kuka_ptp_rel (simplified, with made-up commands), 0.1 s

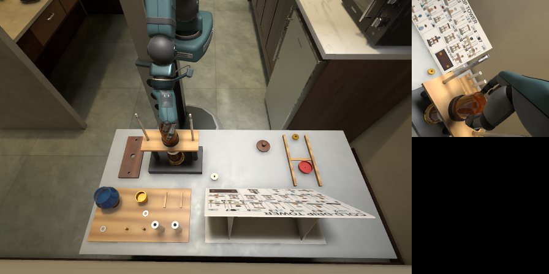R joints 82 16 127 -2 -21, 130 -484 250, -21 -9 -97, 42 -91 0, 33, tips 15 13 124, 15 79 125, 7 45 62. Torso joints 637. Base. Camera 336 -812 787, -12 52 -85, 97 22 -1

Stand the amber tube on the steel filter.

GRIP(43.5)
SET_index({index_x 0.0, index_y 1.0, index_z 0.0})
SET_middle({middle_x 0.0, middle_y 0.0, middle_z 3.0})
